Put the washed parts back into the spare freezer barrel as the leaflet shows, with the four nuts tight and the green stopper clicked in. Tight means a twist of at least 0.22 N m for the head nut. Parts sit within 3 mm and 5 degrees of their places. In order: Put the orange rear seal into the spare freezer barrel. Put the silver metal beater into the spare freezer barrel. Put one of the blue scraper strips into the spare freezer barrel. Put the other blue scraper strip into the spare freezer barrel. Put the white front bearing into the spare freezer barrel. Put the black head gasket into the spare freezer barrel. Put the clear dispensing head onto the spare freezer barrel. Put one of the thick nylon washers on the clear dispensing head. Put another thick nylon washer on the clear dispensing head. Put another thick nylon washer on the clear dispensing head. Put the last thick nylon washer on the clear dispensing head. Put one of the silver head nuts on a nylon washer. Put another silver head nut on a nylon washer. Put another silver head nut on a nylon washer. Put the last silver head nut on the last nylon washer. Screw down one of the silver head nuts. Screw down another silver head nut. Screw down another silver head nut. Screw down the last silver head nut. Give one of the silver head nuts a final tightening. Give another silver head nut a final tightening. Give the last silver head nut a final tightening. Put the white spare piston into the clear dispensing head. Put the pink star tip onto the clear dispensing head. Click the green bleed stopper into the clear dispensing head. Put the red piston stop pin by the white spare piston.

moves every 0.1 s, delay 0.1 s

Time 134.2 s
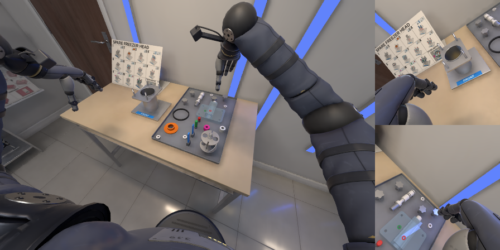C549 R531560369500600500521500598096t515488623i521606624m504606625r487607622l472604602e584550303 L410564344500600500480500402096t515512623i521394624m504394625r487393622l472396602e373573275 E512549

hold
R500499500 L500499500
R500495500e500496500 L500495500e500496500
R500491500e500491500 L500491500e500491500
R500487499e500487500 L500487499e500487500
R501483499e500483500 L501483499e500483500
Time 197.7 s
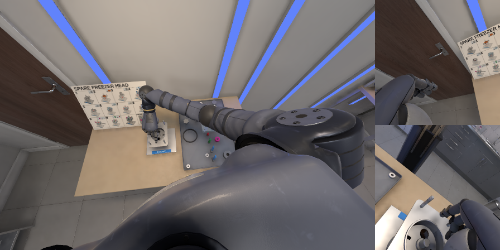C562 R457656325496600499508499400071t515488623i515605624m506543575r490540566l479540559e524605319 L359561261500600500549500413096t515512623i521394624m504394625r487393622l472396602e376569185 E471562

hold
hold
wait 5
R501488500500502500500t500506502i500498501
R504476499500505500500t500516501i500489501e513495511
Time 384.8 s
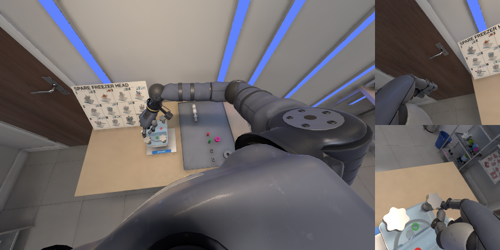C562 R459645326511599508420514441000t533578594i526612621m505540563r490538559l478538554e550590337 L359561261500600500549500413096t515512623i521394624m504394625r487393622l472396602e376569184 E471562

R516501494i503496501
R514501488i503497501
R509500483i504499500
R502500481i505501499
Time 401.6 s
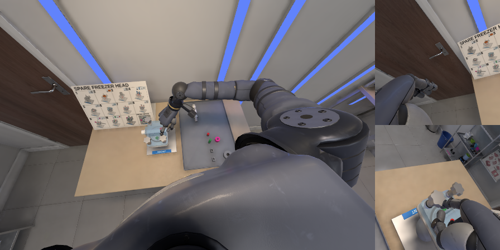C562 R482645327510599509419513442000t533578594i520614619m505540563r490538559l478538554e572586335 L359561261500600500549500413096t515512623i521394624m504394625r487393622l472396602e376569184 E471562

R509502481i508491504
R503502477i510494502
R495502478i508499500
R487502483i506505498
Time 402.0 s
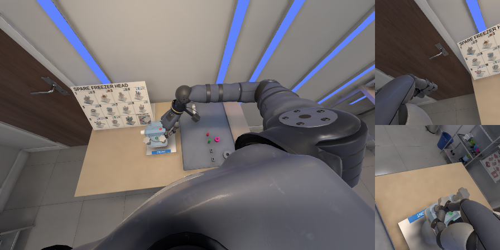C562 R482645321510599508420513441000t533578594i529598625m505540563r490538559l478538554e573587334 L359560261500600500549500413096t515512623i521394624m504394625r487393622l472396602e375569184 E471562

R482501491i503507498
R480500499i502508498
R482500507i500507498
R487500514i498507498e488498506
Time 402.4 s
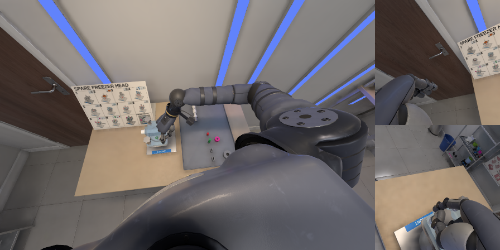C562 R476646320510599508421513440000t533578594i536609621m505540563r490538559l478538554e567589335 L359561261500600500549500413096t515512623i521394624m504394625r487393622l472396602e376569185 E471562

R494500517i496505499
R500500518i495501500
R507501516i495499501
R513501512i495498502
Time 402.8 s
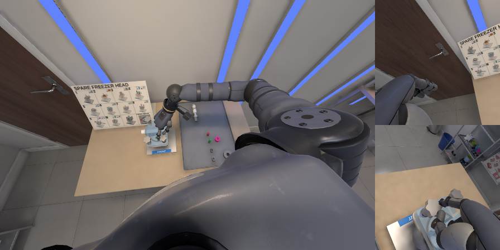C562 R476645326510599508421513440000t533578594i531617618m505540563r490538559l478538554e567587336 L359560261500600500549500413096t515512623i521394624m504394625r487393622l472396602e376569185 E471562

R517501506i495493503
R518501500i498491504
R517501493i499490504
R513501487i503494503
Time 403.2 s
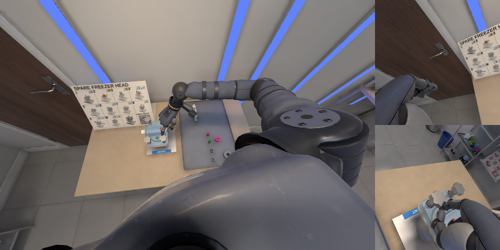C562 R481645327510599509420513442000t533578594i522610621m505540563r490538559l478538554e572586335 L359560261500600500549500413096t515512623i521394624m504394625r487393622l472396602e376569184 E471562

R508502482i506497501
R501501480i506499500
R494501481i505500500
R487501485i504504499
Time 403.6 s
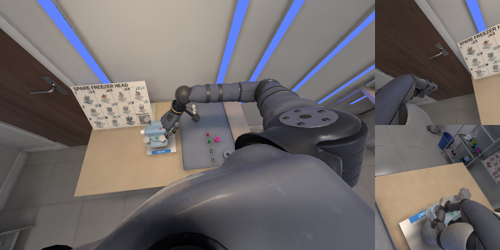C562 R482645321510599508420513441000t533578594i528597625m505540563r490538559l478538554e573586334 L359560261500600500549500413096t515512623i521394624m504394625r487393622l472396602e375569184 E471562

R482500491i502507498
R480500498i501511497
R481499506i500512496
R484499515i497511496
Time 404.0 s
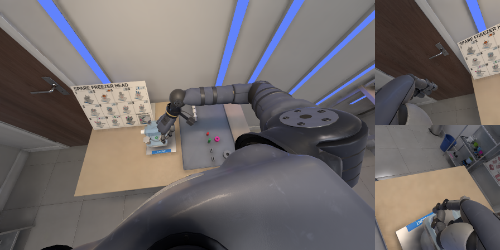C562 R477646319510599508422513439000t533578594i535608622m505540563r490538559l478538554e567589336 L359560261500600500549500413096t515512623i521394624m504394625r487393622l472396602e376569185 E471562

R492500519i495507497
R500501518i495503499
R508501515i495502499
R513500511i497501500
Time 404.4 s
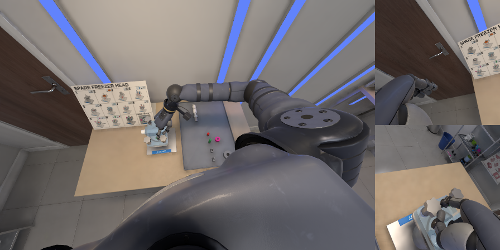C562 R476646326510599508421513440000t533578594i528618618m505540563r490538559l478538554e567588336 L359560261500600500549500413096t515512623i521394624m504394625r487393622l472396602e376569184 E471562

R515500505i498500500
R517500500i500496502
R520500494i502494503
R522501490i504494503
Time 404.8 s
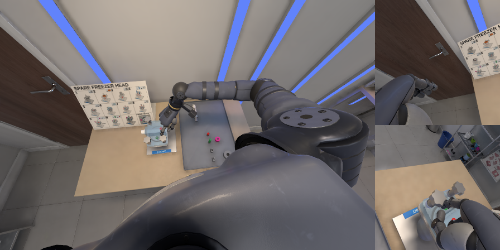C562 R484645327510599509420514442000t533578594i520615619m505540563r490538559l478538554e574586335 L359560261500600500549500413096t515512623i521394624m504394625r487393622l472396602e377569184 E471562

R517501490i508494503
Ri507495502
Ri503497501
hold
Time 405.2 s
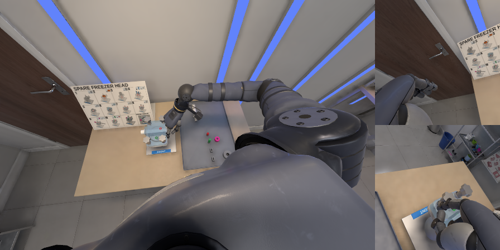C562 R486646325510599509421513441000t533578594i529609622m505540563r490538559l478538554e576585334 L359560261500600500549500413096t515512623i521394624m504394625r487393622l472396602e376569185 E471562

hold
Ri500501500
R502500500
R501500500
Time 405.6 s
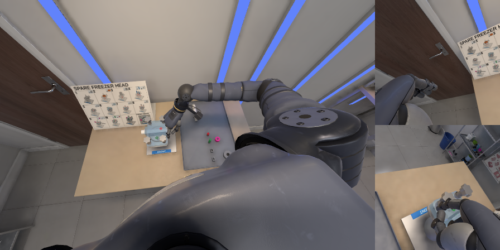C562 R486646325510599508421513440000t533578594i529610621m505540563r490538559l478538554e576585334 L359560261500600500549500413096t515512623i521394624m504394625r487393622l472396602e376569184 E471562

R500500500
hold
hold
hold
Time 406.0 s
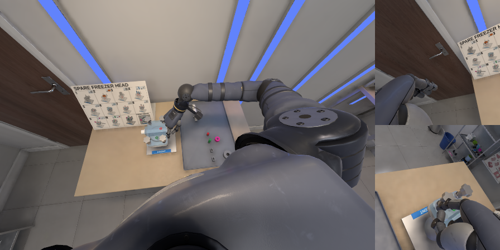C562 R486646325511599508421513441000t533578594i529610621m505540563r490538559l478538554e577585334 L359560261500600500549500413096t515512623i521394624m504394625r487393622l472396602e376569185 E471562

R501490500
R500479501
R492474508
R484475515
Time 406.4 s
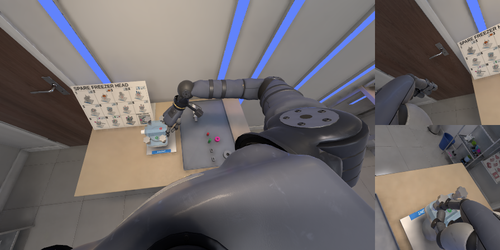C562 R485638327510599509421513441000t533578594i529610621m505540563r490538559l478538554e575583336 L359560261500600500549500413096t515512623i521394624m504394625r487393622l472396602e376569185 E471562

R475482523e474493513
R468492529
R466499532
R467504531
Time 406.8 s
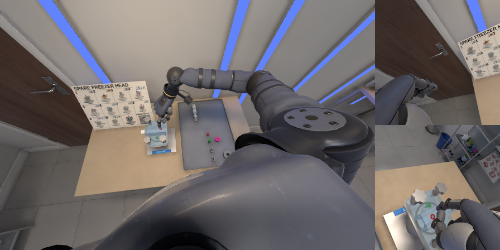C562 R470634340511599508421513440000t533578594i529610621m505540563r490538559l478538554e562582340 L359560261500600500549500413096t515512623i521394624m504394625r487393622l472396602e376569184 E471562

R472513526
R479521520
R489523511501500500500
R497521503
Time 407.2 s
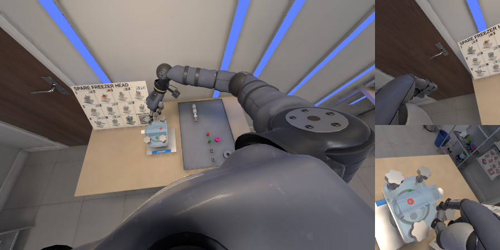C562 R463641347511599508421514440000t533578594i529610621m505540563r490538559l478538554e550584340 L359560261500600500549500413096t515512623i521394624m504394625r487393622l472396602e376569185 E471562

R500513499
hold
hold
hold
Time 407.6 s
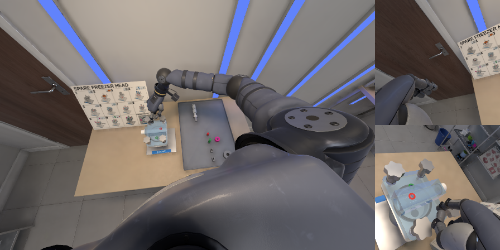C562 R462645347511599509421514441000t533578594i529610621m505540563r490538559l478538554e550586340 L359560261500600500549500413096t515512623i521394624m504394625r487393622l472396602e376569185 E471562

hold
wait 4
R491499498
R481499497
R479500498499500499500
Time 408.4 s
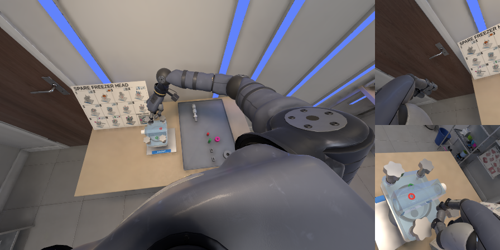C562 R460645347511599509421514441000t533578594i529610621m505540563r490538559l478538554e546586340 L359560261500600500549500413096t515512623i521394624m504394625r487393622l472396602e376569185 E471562

R482500501
R484500508
R488501514501501500500
R494501517i496498501
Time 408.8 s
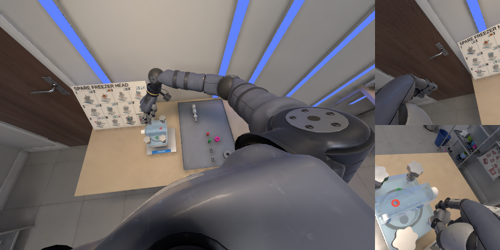C562 R452645348512599508421514440000t533578594i532613620m505540563r490538559l478538554e538586340 L359560261500600500549500413096t515512623i521394624m504394625r487393622l472396602e376569185 E471562

R501500518i495497501
R508500517i496495502
R514501513i498494502
R517501507i500494502
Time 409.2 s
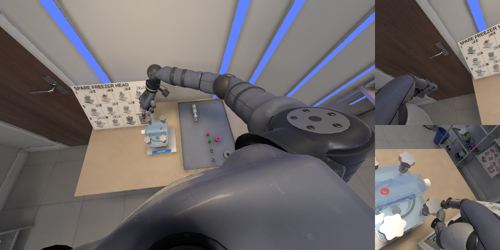C562 R454645355511599508421514441000t533578594i526613620m505540563r490538559l478538554e539585340 L359560261500600500549500413096t515512623i521394624m504394625r487393622l472396602e376569185 E471562

R518501500i500493502e518498502
R517501493i501494502
R514501487i502495502
R507501483
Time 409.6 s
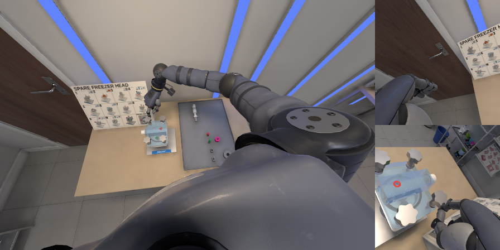C562 R460645353511599508420514441000t533578594i524605623m505540563r490538559l478538554e545585340 L359560261500600500549500413096t515512623i521394624m504394625r487393622l472396602e376569184 E471562

R501501482i504500500
R494502484i504502500
R488502487i504503499
R483502492i503506499
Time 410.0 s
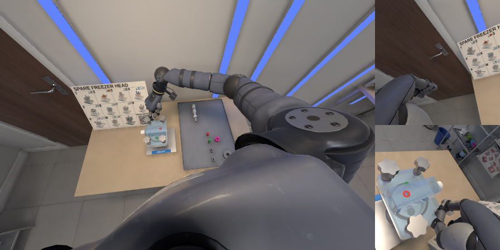C562 R458645347511599508421514440000t533578594i529597625m505540563r490538559l478538554e545586340 L359560261500600500549500413096t515512623i521394624m504394625r487393622l472396602e375569185 E471562

R481501498i502510497
R482500506i501512497
R485501514i498511497
R492501518i496508497
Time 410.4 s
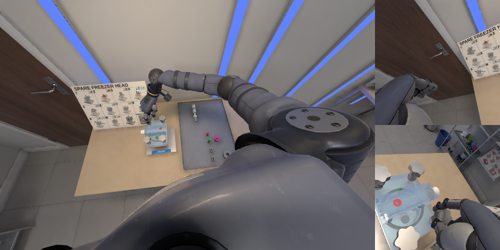C562 R453645348511599508422514439000t533578594i536610621m505540563r490538559l478538554e538586340 L359560261500600500549500413096t515512623i521394624m504394625r487393622l472396602e376569185 E471562

R501501519i495504499
R509501517i495499500
R514500513i495497501
R517501507i496495502
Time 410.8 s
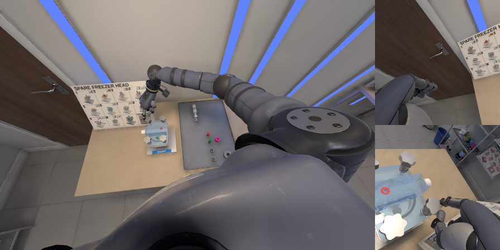C562 R453645354511599508421514441000t533578594i529620617m505540563r490538559l478538554e539585340 L359561261500600500549500413096t515512623i521394624m504394625r487393622l472396602e376569185 E471562

R518501500
R517501493i500495503
R515501487i505494503
R510501482i509493503
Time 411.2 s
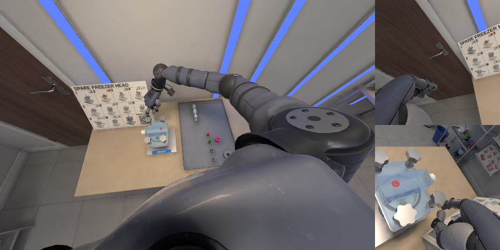C562 R460645353511599509419514443000t533578594i517614619m505540563r490538559l478538554e546585339 L359561261500600500549500413096t515512623i521394624m504394625r487393622l472396602e376569184 E471562

R504502478i512493503e506500500
R495501479i511499501
R488502483i507502500
R482502491i504502499
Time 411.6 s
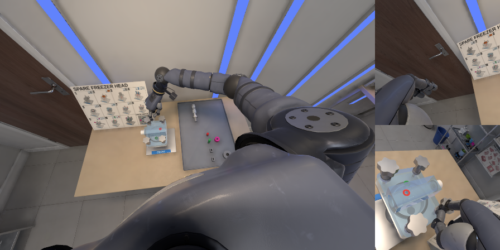C562 R459645348511599508420514441000t533578594i529601624m505540563r490538559l478538554e544586340 L359560261500600500549500413096t515512623i521394624m504394625r487393622l472396602e375569185 E471562

R480502498i502505499
R484501507i499506498
R488501514i496506498
R494501518i495505498
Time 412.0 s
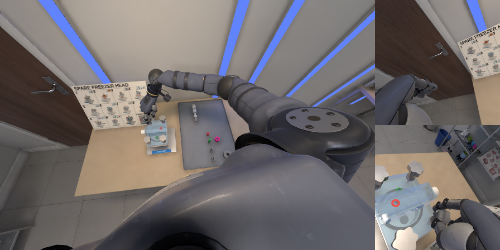C562 R452645348511599508421514440000t533578594i536611620m505540563r490538559l478538554e538585340 L359560261500600500549500413096t515512623i521394624m504394625r487393622l472396602e376569185 E471562

R501501520i494501500
R508500517i495499501
R514500513i496494503
R518501507i498493503
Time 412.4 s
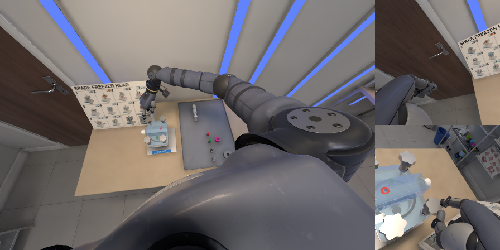C562 R453645354511599508421514441000t533578594i529617618m505540563r490538559l478538554e539584340 L359561261500600500549500413096t515512623i521394624m504394625r487393622l472396602e377569185 E471562

R519501500i500492504
R518501493i501493503
R514501487i503495502
R507501483
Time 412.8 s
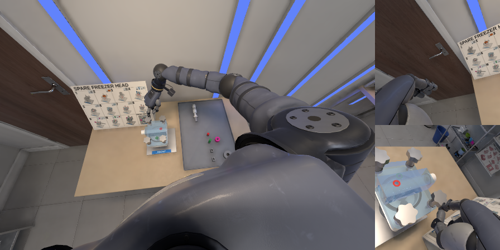C562 R460645353511599508420514442000t533578594i524606623m505540563r490538559l478538554e545585340 L359560261500600500549500413096t515512623i521394624m504394625r487393622l472396602e376569184 E471562

R501501481i504500500
R494501482i504501499
R488502486i506507497
R483501493
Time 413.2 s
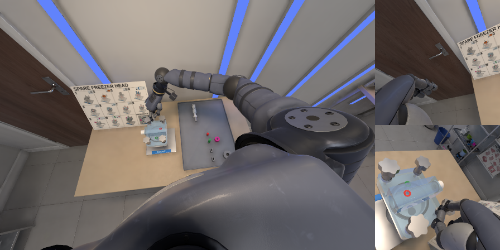C562 R459645348511599508421514441000t533578594i528599624m505540563r490538559l478538554e545586339 L359560261500600500549500413096t515512623i521394624m504394625r487393622l472396602e375569185 E471562

R480500499i502512496
R477499505i501508497
R477500509i498504499
R486500507i495501500
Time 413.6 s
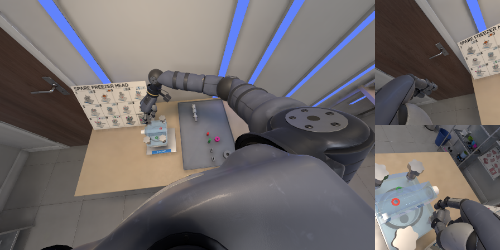C562 R451646348511599508421514440000t533578594i534611620m505540563r490538559l478538554e536586339 L359560261500600500549500413096t515512623i521394624m504394625r487393622l472396602e376569185 E471562

R496500502i495499501
hold
hold
Ri500499501
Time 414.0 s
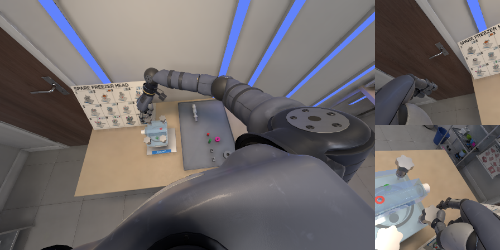C562 R449646348512599508421514441000t533578594i529611621m505540563r490538559l478538554e535586338 L359560261500600500549500413096t515512623i521394624m504394625r487393622l472396602e376569185 E471562

hold
hold
hold
R500500500
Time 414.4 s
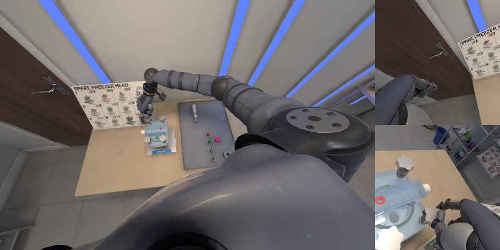C562 R449646348512599508421514441000t533578594i529610622m505540563r490538559l478538554e535586338 L359560261500600500549500413096t515512623i521394624m504394625r487393622l472396602e376569184 E471562

hold
R500500500
hold
R500495500
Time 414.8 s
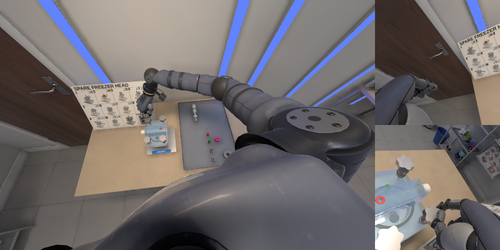C562 R449646348512599508421514441000t533578594i529610622m505540563r490538559l478538554e535586338 L359560261500600500549500413096t515512623i521394624m504394625r487393622l472396602e376569185 E471562

R500487500
R501479500e504490506
R501476500e504488507
R500481500
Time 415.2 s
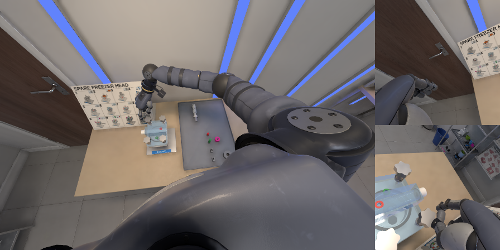C562 R449638349511599508421514441000t533578594i529610622m505540563r490538559l478538554e536582341 L359560261500600500549500413096t515512623i521394624m504394625r487393622l472396602e376569185 E471562

R500492500
hold
R500500500
hold
Rt500499502m500500501
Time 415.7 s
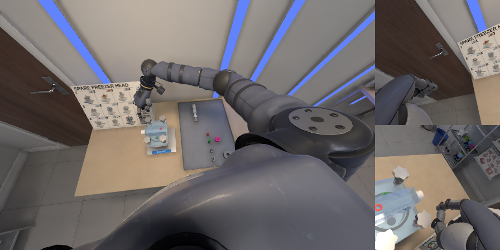C562 R449636348512599508421514441000t533578594i529610622m505540563r490538559l478538554e536582341 L359560261500600500549500413096t515512623i521394624m504394625r487393622l472396602e376569185 E471562

Rt499485516i498499501m500498513
Rt494456530i496497502m500510541r500500502l501500501
Rt489428528i495496502m500541557r500501503l501500503
Rt486427515m501565547r500502506
Rt487448501m501557522l501500502
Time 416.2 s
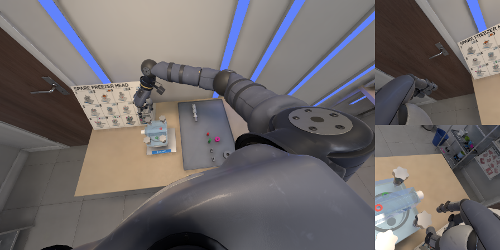C562 R449636348512599508421514441061t523514627i524607624m506573622r490538562l479538557e536582341 L359560261500600500549500413096t515512623i521394624m504394625r487393622l472396602e376569185 E471562

Rt492474496m500530503l501500501
Rt496490497m500511499l501501501
Rr500501501l500501501
Rr500501501
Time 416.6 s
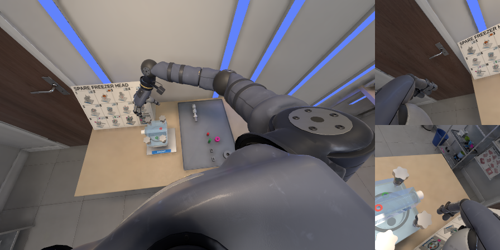C562 R449636348512599508421514441096t515489623i524606624m506605625r490540565l479538558e536582341 L359560261500600500549500413096t515512623i521394624m504394625r487393622l472396602e376569185 E471562

Rl500500501
Rl500500501
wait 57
R498494495499499502500t500506501i500495501m500497500
R496490489497499504500t500516501i500484501m500489500
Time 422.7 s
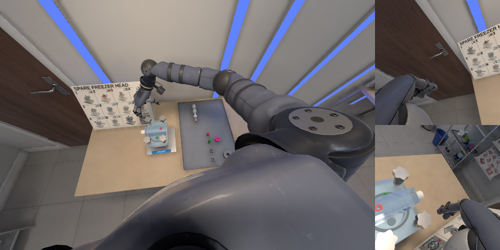C562 R449635348510599508421513440096t515489623i524605624m506605625r490540566l479539559e537582341 L359560261500600500549500413096t515512623i521394624m504394625r487393622l472396602e376569185 E471562

R494497482496498505500t500516501i500484501m500488500
R493508478496497506500t500513500i500487500m500488500
R495516483496498506500t500513500i500487500m500488500
R497517491496499505500t500508500i500488500m500488500
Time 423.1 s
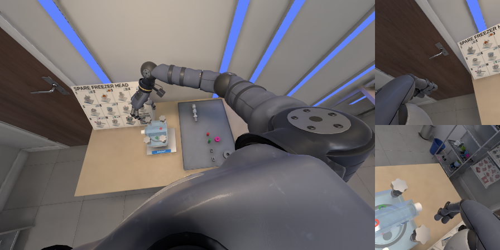C562 R446637340502600502422503437066t515507624i524586625m506590625r490540566l479539559e538586339 L359560261500600500549500413096t515512623i521394624m504394625r487393622l472396602e376569185 E471562

R499511496t500508500i500494500m500488500
R500504499t500505500i500496500m500495500
Rm500495500
Rm500499500
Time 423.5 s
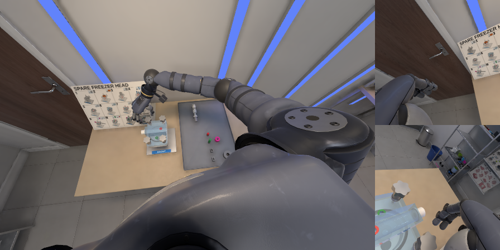C562 R445640338500600500423500437049t515515624i524579625m506580625r490540566l479539559e538588338 L359560261500600500549500413096t515512623i521394624m504394625r487393622l472396602e376569184 E471562

Rt500506499i500495500m500496499r500500498l500501499
Rt500502500i500499500m500499500r499500500l500501500
Rt500507500i500497500m500496500r500500499l501501499
R501499500t500497500i500502500m500500501r500500501l501500501
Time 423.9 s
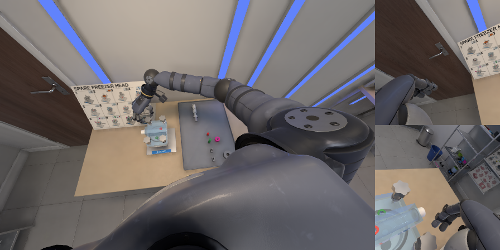C562 R445640338500600500423500437040t515520624i524575625m506576625r490541565l479539559e538588338 L359560261500600500549500413096t515512623i521394624m504394625r487393622l472396602e376569185 E471562

Rt500497500
hold
hold
hold
R500506500500499500500
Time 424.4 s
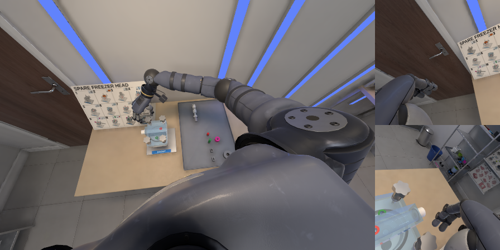C562 R445640338500600500423500437045t515517624i524577625m506577626r490541566l479539559e538588338 L359560261500600500549500413096t515512623i521394624m504394625r487393622l472396602e376569185 E471562

R500512500t500503500i500497500m500497499
R500513500t500507500m500496499
R500511500t500502500i500498500m500498499
R500506500t500508499i500497500m500496499r500500499l500500499
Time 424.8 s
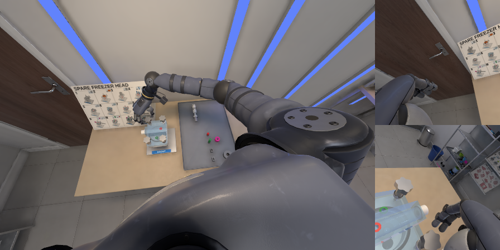C562 R445645339500600500423500436038t515521624i524574625m506574625r490541566l479539559e537590336 L359560261500600500549500413096t515512623i521394624m504394625r487393622l472396602e376569185 E471562

Rt500498500i500500501m500500501r500499500l500500501
Ri500501500l500500501
Rt500505501i500493500m500494501r500500501l500500501
Rt500510501i500487500m500488500
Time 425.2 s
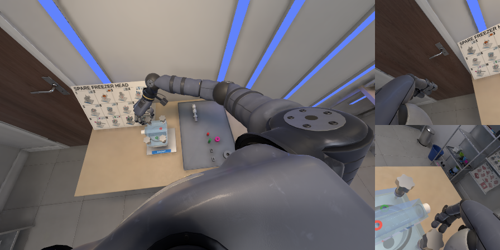C562 R445645339500600500423500436032t515523624i524571626m506570626r490540566l479539560e537590336 L359560261500600500549500413096t515512623i521394624m504394625r487393622l472396602e376569185 E471562

Rt500511500m500488499
Rt500502499i500501499m500500499l500500499
Rt501513496i499497498m500497497r500500498l500500498
Rt502524492i498492496m500492495r500500497l501500497
